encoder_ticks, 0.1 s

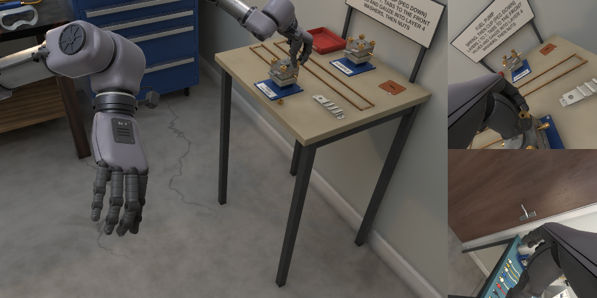R joints -17 26 135 159 94 -157, 339 -368 292, -13 -48 -87, 90 -42 9, 96, tips 15 -12 123, 26 105 124, 5 106 125, -16 106 122, -40 102 103. L joints -21 23 90 -17 -61 87, 295 512 105, -1 0 -100, -36 -93 0, 11, tips 16 -33 124, 22 -59 125, 5 -60 125, -12 -43 56, -28 -40 50. Torso joints 734. Base. Camera 701 -661 797, -37 65 -66, 86 52 3
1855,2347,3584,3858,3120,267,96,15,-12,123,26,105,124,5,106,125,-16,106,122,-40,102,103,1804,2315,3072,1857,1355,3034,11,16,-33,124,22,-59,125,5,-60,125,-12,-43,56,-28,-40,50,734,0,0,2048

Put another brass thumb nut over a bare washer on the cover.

1855,2347,3584,3858,3119,266,96,15,-12,123,26,105,124,5,106,125,-16,106,122,-40,102,103,1723,2393,3089,1957,1595,2798,0,17,-49,119,21,-53,123,5,-53,121,-12,-42,56,-27,-39,51,734,0,0,2048
